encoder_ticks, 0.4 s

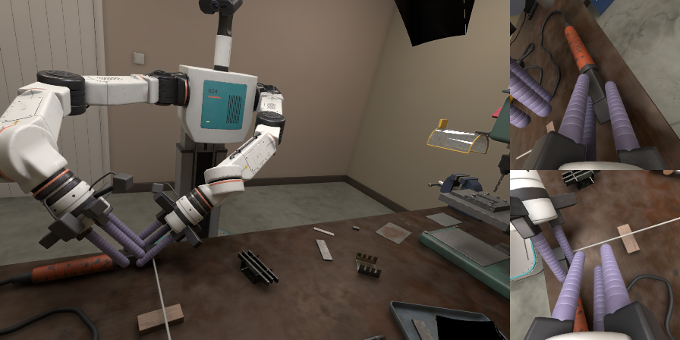R joints 88 58 85 60 110 84 -151, 745 -407 81, 23 64 -74, 81 29 51, 30. L joints 79 -23 85 26 -37 -52 101, 679 -396 28, 3 -78 -62, -85 31 -43, 31. Torso joints 715. Camera 1195 -441 432, -81 48 -35, 46 88 14
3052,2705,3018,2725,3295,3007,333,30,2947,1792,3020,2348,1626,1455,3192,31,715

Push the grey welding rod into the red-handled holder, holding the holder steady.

3054,2705,3017,2720,3294,3013,328,29,2931,1794,3072,2347,1570,1440,3205,0,717
